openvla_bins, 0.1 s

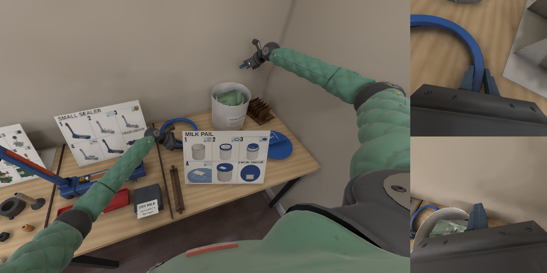R 223 -427 1042, -52 1 85, 71 -54 44, 0. L -137 51 1060, 70 28 66, 28 74 -61, 23. Base. Head -20 50. Camera 877, 0 -63 -77

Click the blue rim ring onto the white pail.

128 128 128 128 128 128 7 128 126 125 128 128 128 1 128 128 128 128 128
